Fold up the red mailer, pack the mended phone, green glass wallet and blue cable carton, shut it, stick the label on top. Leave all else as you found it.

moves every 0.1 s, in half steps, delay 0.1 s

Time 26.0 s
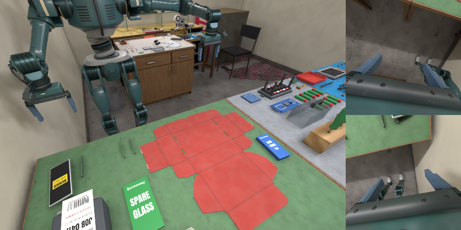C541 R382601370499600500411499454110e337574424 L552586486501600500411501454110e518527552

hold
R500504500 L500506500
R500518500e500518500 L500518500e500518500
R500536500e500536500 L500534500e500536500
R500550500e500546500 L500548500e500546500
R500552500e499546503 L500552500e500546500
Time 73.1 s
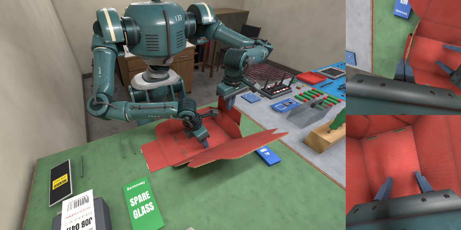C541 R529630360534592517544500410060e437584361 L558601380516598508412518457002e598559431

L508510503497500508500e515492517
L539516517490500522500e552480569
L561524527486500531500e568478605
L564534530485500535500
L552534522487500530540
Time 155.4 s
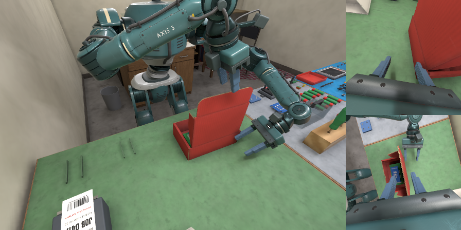C541 R539556348535593514539500408040e453536349 L564619344423562486482500598065e588564421

R500528500500500500476 L499500503
R499554498 L497500508
R499570498e483536497 L496500511
R497562499500500500471e483526497 L498500510
R497540499e488520499 L499500507
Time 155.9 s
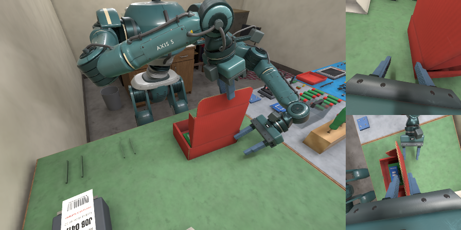C541 R539565347535593514539500408020e451541348 L563619345423562486482500598065e590565423

R499514498
hold
R500502500497502499500
R501504502481502491500
R499506503462500484500
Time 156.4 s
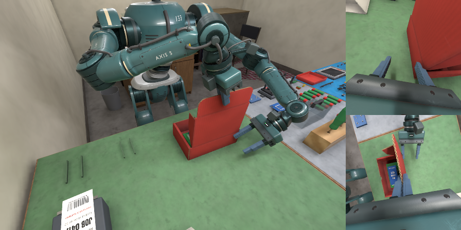C541 R539570347535593513538499408002e450544348 L563619346423562486482500598064e591565424

R498508505451500481500
R499508503449500480500
R498510501447500480500
R500510500447502480500
R500512500447502480500
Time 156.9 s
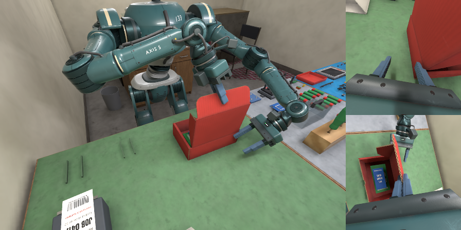C541 R539571348550584478535457417002e440545347 L563619346423562486482500598064e591565424

R501512497449500480500
R501512497450500481500
R500512496450500481500
R502512495449502480500e495530504
R503512492449502480500e501532506
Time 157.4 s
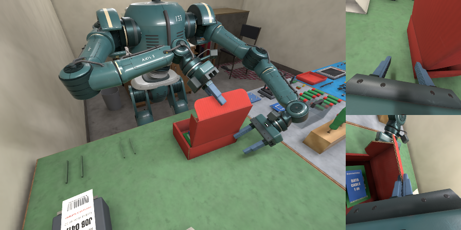C541 R539573349564554445522419446002e436551347 L563619346423562486482500598064e591565424

R502512490449502480500
R503510488450502481500
R503508488451502481500
R504506489454504482500
R503504492468504488500e512520508
